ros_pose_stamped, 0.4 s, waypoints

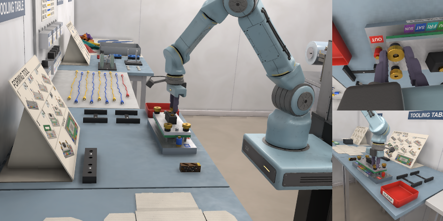R 456 -157 87, 0 0 -100, -15 99 0, 26. Base. Camera 748 1255 480, -18 -94 -27, -98 17 7
pose: {position: {x: 0.4557, y: -0.1569, z: 0.0872}, orientation: {x: 0.076, y: -0.997, z: 0.000, w: 0.000}}
gripper: {position: 0.0259}
base: {forward: 0.0000, left: 0.0000, turn_left: 0.000}

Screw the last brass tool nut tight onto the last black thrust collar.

pose: {position: {x: 0.4558, y: -0.1569, z: 0.0872}, orientation: {x: 0.069, y: -0.998, z: 0.000, w: 0.000}}
gripper: {position: 0.0373}
base: {forward: 0.0000, left: -0.0002, turn_left: 0.000}
